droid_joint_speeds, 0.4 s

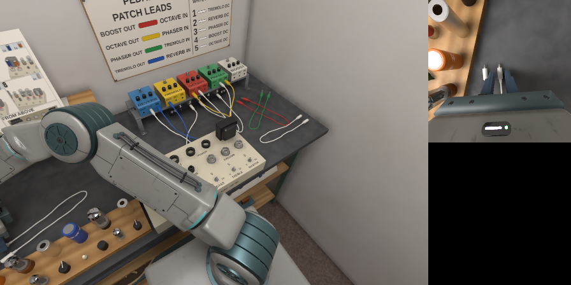R joints -30 58 36 73 -16 46 -53, 434 555 29, -14 32 -94, 92 39 0, 23. Torso joints 518. Base. Head -30 50. Camera -9 112 665, 56 -32 -76, -50 -87 0

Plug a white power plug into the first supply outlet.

[-0.01, 0.05, -0.02, 0.00, -0.01, -0.05, -0.01, 0.80, 0.000, 0.000, 0.000, 0.000, 0.00, 0.00]
